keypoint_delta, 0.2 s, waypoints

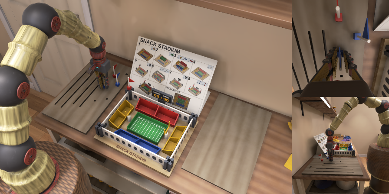R -239 1038 971, 0 100 0, 89 0 -46, 17. Base. Camera 1085, -1 76 65, 100 1 0

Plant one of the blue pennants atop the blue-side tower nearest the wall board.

R500481497516501492486501507
